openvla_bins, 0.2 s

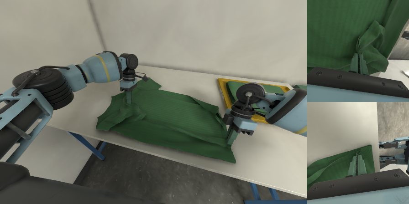R 317 161 428, -9 93 36, -20 34 -92, 3. L -133 -5 575, -7 90 43, -20 41 -89, 2. Base. Head 9 46. Camera 458, 0 -70 -72

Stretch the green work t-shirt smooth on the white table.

129 129 129 128 128 128 9 130 123 134 133 129 128 8 128 128 128 128 128
